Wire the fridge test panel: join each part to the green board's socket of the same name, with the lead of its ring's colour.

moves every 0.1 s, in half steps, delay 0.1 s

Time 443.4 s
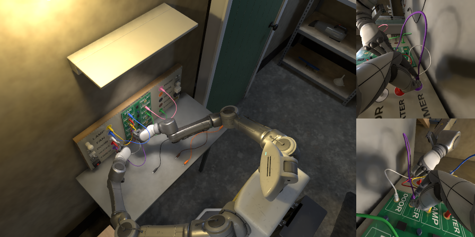C556 R458843446430550552440500420000t516538635i518560636m507548567r489547560e593805455 L436857424443559556430500429000t517460634i518438635m507451568r489453559e471804300

Rt502522492i503479491 Lt502481493
Rt503523492 Lt502481493
R500500504t503523492i502478491 L500498504t502481493
R497500505500500500500t503522492i493481492 L495498509t502481493
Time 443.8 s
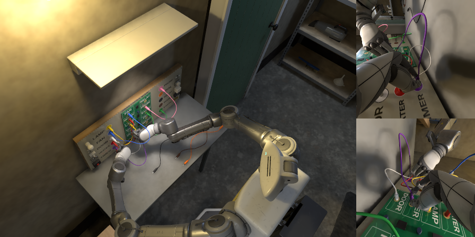C556 R458842447430549552440500420000t517539634i530558636m507548567r489547560e593805455 L436857424443559556430500429000t517460634i518438635m507451568r489453559e471804300

R493500508t502522492 L491498511t502481493
R492500514t502522492i499477490 L489498514t502481493
R490500517t502522492 L486498515t502481493
R492502514t502522492 L489500514t502481493
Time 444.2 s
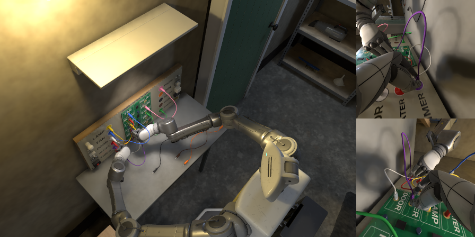C556 R457842447430549552440500420000t517539634i523561637m507548567r489547560e592805454 L435857425443559557430500429000t517460634i518438635m507451568r490453558e471804301

Rt502521492 Lt502482493i503518493
R497502510t502515495i500483493m500499503r500499503 L493500508t501487495i502513495m500500502r499501504
R499502509t500503498i498496497m500498508r500499505 Lt500498499i500503499m500501505r500504507
Rt499495500i497506499m500499507r500497509 L496500507t499506500i498495500m500503509r500502509
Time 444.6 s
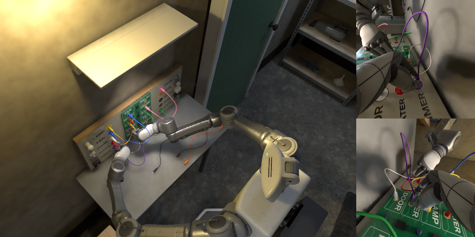C556 R457842447430549552440500420000t517539635i520561637m507548569r489546561e591804454 L434857425442559557430500429000t517460634i518438635m507451569r489454559e471805302

Rt499494500i497507499m500500507r500499508 Lt499507501i498494501m499501509r500502509
Rt499494500i498507499m500500506r500499508 Lt499507501r500501510
Rt499497500i498504500r500499508 Lt499503500i499496500m500499504r500500511
Ri499501500r500499507 Lr499498511
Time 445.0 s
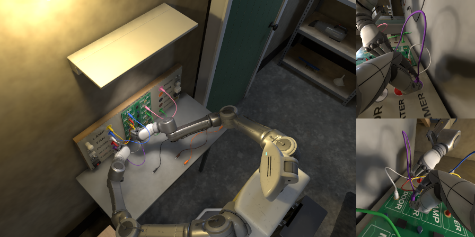C556 R457842448430549552440500420008t516533634i517568635m507547579r489544569e591805454 L434857425442558557430500429009t516467634i516432636m506453578r490458566e471805302

Rt500501500 Lt500499500r499497510
Li499500500
Li500501500
Li500502500
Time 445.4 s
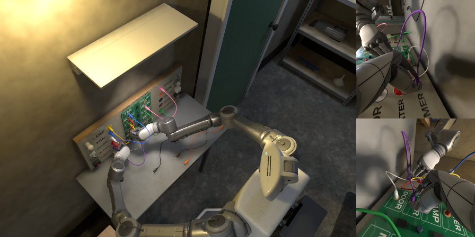C556 R457842448430549552440499420008t516533634i516568635m507547580r489543573e592805454 L434857425442559557430500429009t516467634i516430635m507453580r489457575e471805302

Lr500498503
R502502497501504498500r500501502 L503496502501498503500
R507502492500508500500r500501501 L508496498506498506500
R510502487500510500500 L512498496508498507500r500499500
R511500486502510501500 L516496493507498509500r500500498
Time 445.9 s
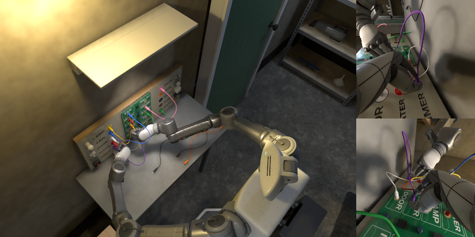C556 R457843448431548554438499422008t516533634i516568635m507547580r489543573e593807453 L435857425441556558430500428008t516467634i516432635m507453580r489455576e472807300

R511500486503510502500r500501500 L518498490507498511500r500501497
R512500488503510502500r500500499 L515496490508496510500r500501497
Rr500500498 L511498493r500501497
L505498496501500503500
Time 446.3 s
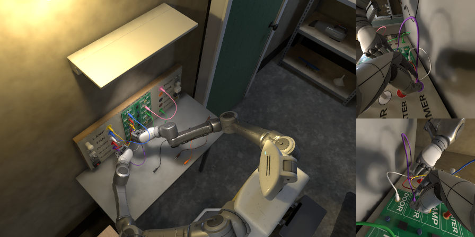C556 R459843445435547560432500426008t516533634i516568635m507547580r489544573e594813450 L437857423436548560432500427008t516467634i516432635m507453580r489456573e475812295

hold
Rt500501500 Lt500498500i500502500
Rt501505500i501496500 Lt501495500i501505500
Lt501495500
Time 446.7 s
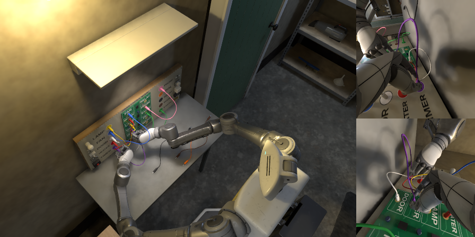C556 R459843445435547560432500427008t516534634i516568635m507547580r489544572e594814450 L437857423436547560432500427008t516467634i516433635m507453580r489457572e475812295

Rt501504500 Lt501495500i501505500
R504498500t501504500i500496500 Lt501495500i500505500
Rt501504500 Lt501495500i500505500
Rt501504500i500496500 Lt501495500i501505500
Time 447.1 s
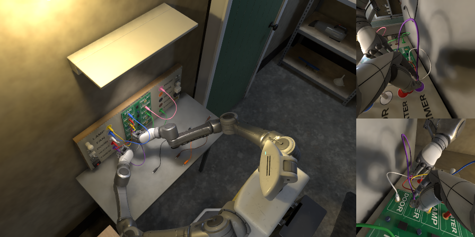C556 R460843445435547560432500427001t517538634i517564635m507547580r489544572e594814450 L437857422436547560432500427000t517461635i517439636m507453580r489457571e475812294

Rt500499500 Lt501496499i501504499
Rt501505499i501496499r500500499 Lt501490497i502510497m500500498r500500498
Rt501509497i501492497m500500497r500500497 Lt502485495i502515495m500500496r500500497
Rt501509498i501493498r500500497 Lt501484495i502516495r500500497
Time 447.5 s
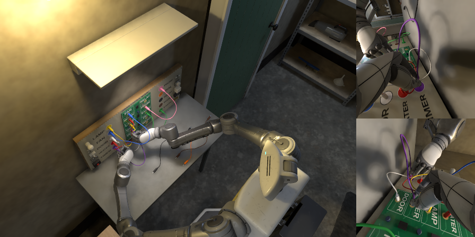C556 R460843445435547560432500427000t517539635i517561636m507547580r489544572e594814450 L437857422436547560432499427000t517459635i518440636m507453580r489457571e475812294

R501498503t501508498m500500496r500500497 L500498504t501485495i502515494m500500497r500500497
R496498507t501508498i501493498m500500497r500500497 L496498507t502484495i503515494m500500497r500500497
R494500510t501508498m500500497r500500497 L492498509t502484495i503515494m500500497r500500497
R492502514t501508498m500500497r500500497 L487500513t502484495m500500497r500500497
